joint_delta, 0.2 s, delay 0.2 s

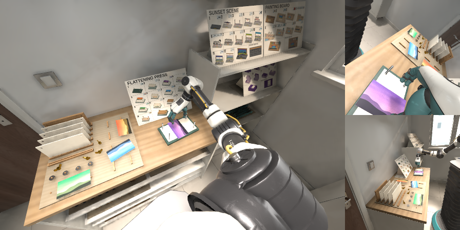R joints 26 43 75 77 -102 -81, 440 -426 113, 0 1 -100, 18 98 1, 69, tips 15 4 124, 23 89 125, 6 88 125, -10 40 66, -21 39 59. Torso joints 424. Base. Head -40 46. Camera 55 -58 707, 53 -44 -72, -64 -77 0

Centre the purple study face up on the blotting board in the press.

R499491483488507483499t501500500i500499500m500500500l500500500 B500500500
